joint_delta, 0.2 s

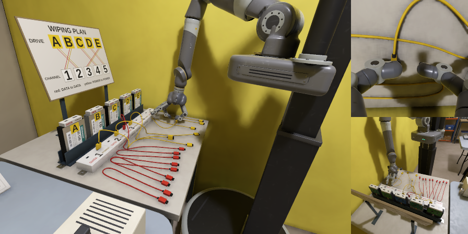R joints 13 61 5 115 10 -2 -44, 512 -44 29, 11 5 -99, 90 41 12, 20, tips 0 -22 157, 30 125 157, 0 21 160, -30 124 157. Torso joints 864. Base. Camera -54 755 454, 52 -76 -39, -80 -59 8

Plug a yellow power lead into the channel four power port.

R506502503505498491499501t500499501i500500500m500500500r500500500 B500500500
